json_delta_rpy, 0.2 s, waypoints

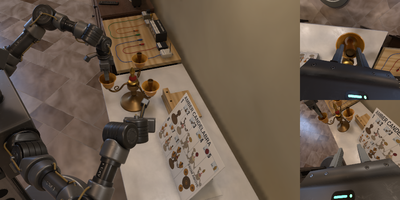R 479 -375 376, 46 59 -67, 79 -62 0, 44. L 564 84 241, 0 0 -100, 46 89 0, 38. Base. Camera 110 -967 1215, 40 57 -72, 82 -58 -1

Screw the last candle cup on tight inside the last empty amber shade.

{"right": {"position": {"x": 0.2, "y": 0.2, "z": 0.0}}, "left": {"position": {"x": 0.7, "y": 0.7, "z": -0.1}, "rotation": {"roll": 0.0, "pitch": 0.0, "yaw": 21.0}, "grip": 0.00}, "base": {"forward": 0.1, "left": 0.0, "turn_left": 0.0}}
